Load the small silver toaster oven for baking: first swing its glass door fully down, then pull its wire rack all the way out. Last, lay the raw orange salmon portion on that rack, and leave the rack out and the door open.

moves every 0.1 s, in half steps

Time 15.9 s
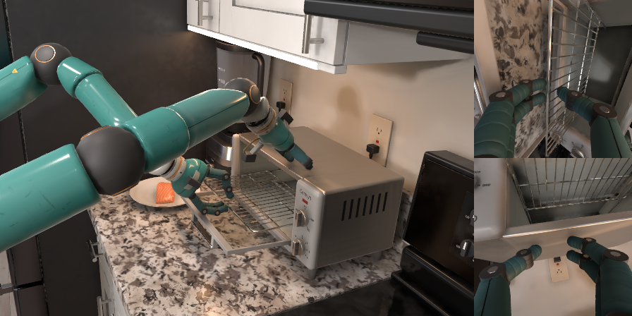C520 R539585482558567547449485585035t500475644i512528646m488527646e462556395 L499616493571561535555421528016t500516644i512483647m488483646e401545505

Lt500503501
hold
Lt500501501
R502524500 L498500498
R500514500 L489498496
R495496495 L474492492
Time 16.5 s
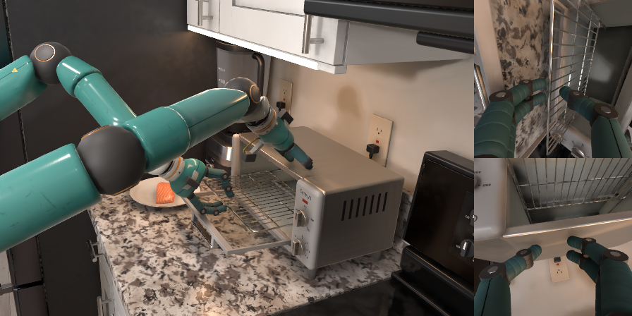C520 R539585482558567546449485585036t500475644i512528646m488527646e462556395 L497616493570562535555421528018t500518646i512483647m488483646e401544505

R486474491t500497501 L461486490500500502500t500503500i500498500m500497500
R467460483e491456469 L453480500502500510500t500511500i500489500m500489500e487484505
R447462475t500498500m500501500e490442447 L448476516503500516500t500519500i500481500m500481500e463464510
R434476461 L453476535505502523500t500522500i500478500m500478500e460474523
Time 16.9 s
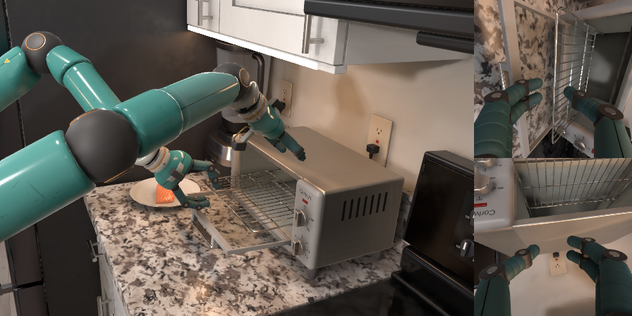C520 R532578478558568546449486585039t500472645i512528646m488527646e460547388 L487611493567565536559424527036t500528646i512474647m488474646e394538508

R450496468t500499500 L472488533504502520500e476498528
R481498488 L493496516m500491500
hold
L502504500500500502500
